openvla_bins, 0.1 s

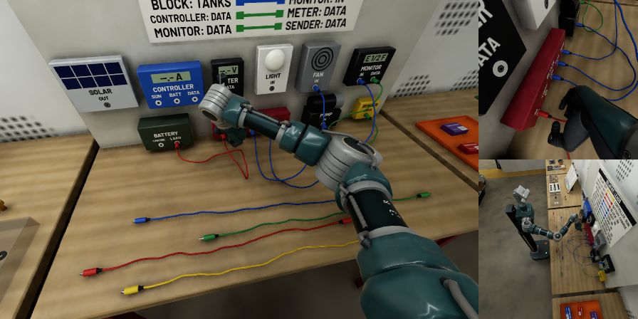R -47 -83 721, -44 26 86, 90 16 41, 15, tips 17 26 106, 17 68 108, 6 44 74, -10 41 66, -22 39 58. Base. Head -12 45. Camera 521, 0 -71 -71

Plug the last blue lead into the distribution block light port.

130 130 112 128 128 128 38 128 128 128 128 128 128 128 128 128 128 128 128 128 128 128 128 128 128 128 128
